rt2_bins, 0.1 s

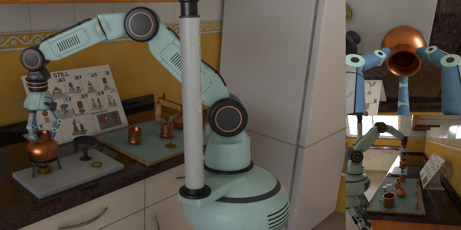R 427 396 152, -1 0 -100, 51 86 0, 47, tips 0 -31 146, 28 16 146, -27 16 146. Base. Camera -725 958 630, 67 -68 -31, -70 -71 3

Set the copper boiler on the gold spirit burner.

0 128 128 126 128 128 128 197 128 128 128 128 128 128 128 128 128 128 128 128
